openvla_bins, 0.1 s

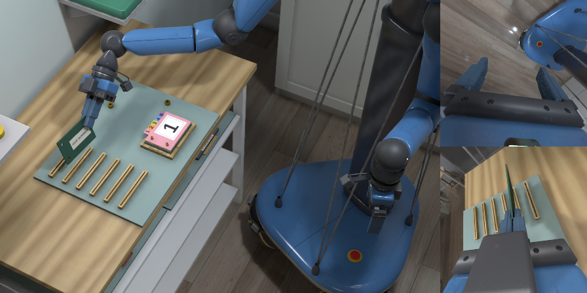R -358 -65 1970, -32 95 -3, -80 -26 54, 6. L 374 159 1793, -2 63 78, 11 -77 63, 94. Base. Camera 1607, 0 -62 -78

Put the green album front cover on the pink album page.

139 127 130 121 140 125 0 128 128 128 128 128 128 255 128 128 128
